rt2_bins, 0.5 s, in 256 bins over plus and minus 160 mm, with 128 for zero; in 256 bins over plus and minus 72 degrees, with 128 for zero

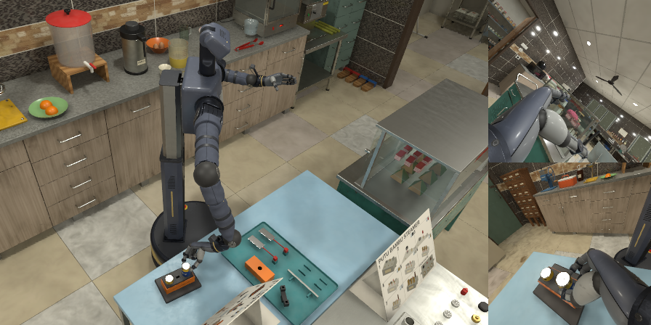R 23 -660 878, -46 -58 -68, -72 69 -10, 15, tips 15 24 124, 15 65 125, 7 43 65, -10 41 58, -21 39 54. L 463 313 1170, 50 -86 8, -80 -50 -33, 96, tips 15 12 123, 21 -106 124, 4 -106 125, -13 -107 122, -28 -104 102. Base. Camera 115 -1612 2308, 7 74 -67, 100 -1 9

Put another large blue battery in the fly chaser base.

0 128 128 119 128 128 128 254 128 128 128 128 128 128 128 128 128 128 128 128 128 128 128 128 128 128 128 128 128 0 128 128 128 128 128 128 128 128 128 128 128 128 128 128 128 128 128 128
